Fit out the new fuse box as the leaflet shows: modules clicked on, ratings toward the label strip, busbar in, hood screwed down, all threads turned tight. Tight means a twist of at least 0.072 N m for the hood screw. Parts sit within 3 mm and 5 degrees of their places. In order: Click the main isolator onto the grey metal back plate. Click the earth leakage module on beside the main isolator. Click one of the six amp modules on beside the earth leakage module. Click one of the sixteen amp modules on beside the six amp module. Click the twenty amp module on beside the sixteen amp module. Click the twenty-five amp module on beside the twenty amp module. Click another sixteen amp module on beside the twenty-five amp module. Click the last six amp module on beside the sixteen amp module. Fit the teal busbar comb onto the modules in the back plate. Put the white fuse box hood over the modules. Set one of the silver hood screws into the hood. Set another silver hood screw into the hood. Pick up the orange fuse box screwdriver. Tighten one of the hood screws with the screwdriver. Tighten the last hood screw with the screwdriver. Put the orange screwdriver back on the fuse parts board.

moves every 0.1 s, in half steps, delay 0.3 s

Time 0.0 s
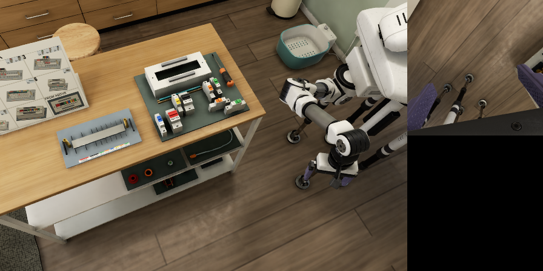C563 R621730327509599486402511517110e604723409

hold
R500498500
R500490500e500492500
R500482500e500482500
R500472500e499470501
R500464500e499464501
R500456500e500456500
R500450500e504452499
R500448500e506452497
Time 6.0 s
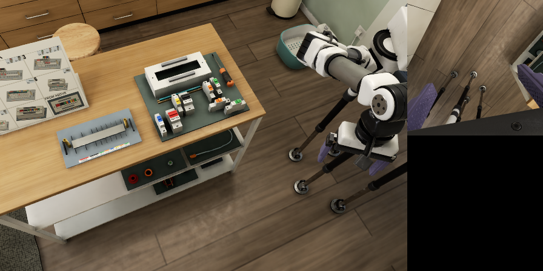C563 R600662314507599485405511530110e594655398

B507536476
B508537475
B508539475
B508540474
B508541474
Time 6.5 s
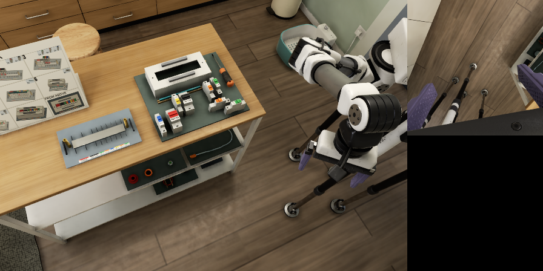C563 R587662308506599485408511537110e587655391

B509542473
B510543472
B510544471
B509545471
B509546471
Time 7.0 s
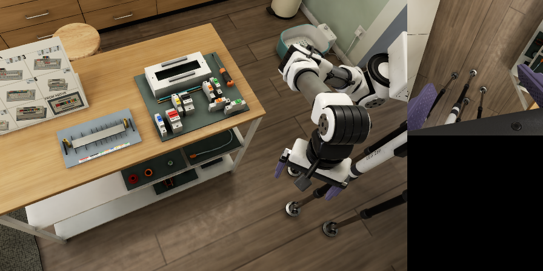C563 R571662301504599484412511546110e579655385

B510546470
B510547470
B510547469
B510548469
B510548469
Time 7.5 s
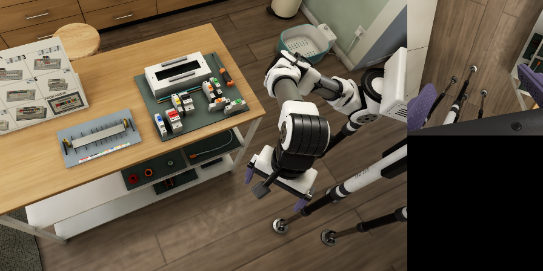C563 R552662296502599484417511555110e568655378

B510548469
B511549469
B511549468
B511549468
B510549468
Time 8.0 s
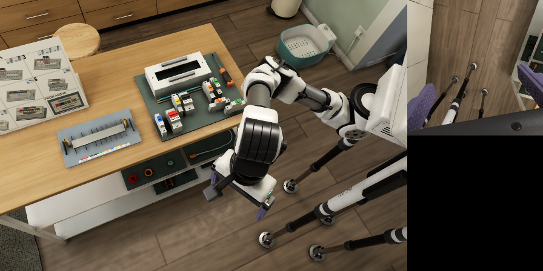C563 R531662293501599484424511564110e557655372

B510549468
B510549468
B511549469
B511549469
B510548469
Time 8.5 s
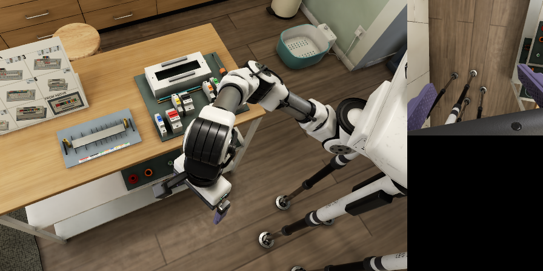C563 R510662292499599484432511572110e545655368

B510548469
B510547469
B510547469
B510546470
B510546471
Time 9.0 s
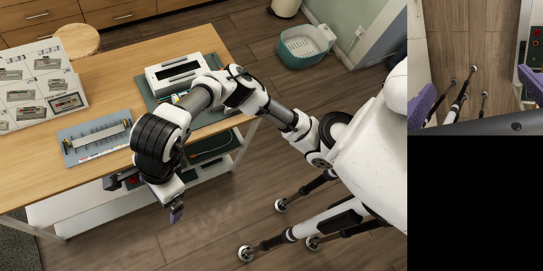C563 R489662293497599484440511579110e532655365

B510545471
B509545471
B509543472
B509542473
B509541473
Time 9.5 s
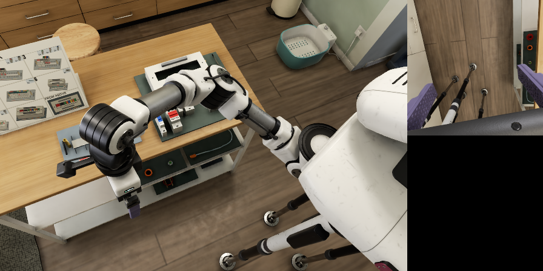C563 R469662297495599484449511585110e519655363

B508541474
B508540474
B508539475
B508537476
B507535477
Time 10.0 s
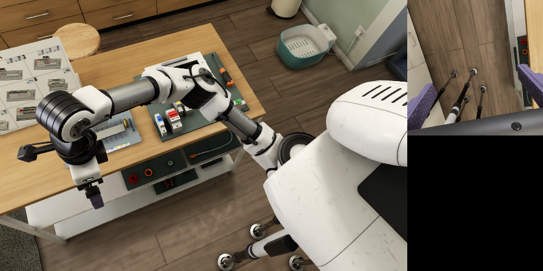C563 R451662302494599485458511590110e508655363

B507534478
B507533479
B506532480
B506531480
B506529481
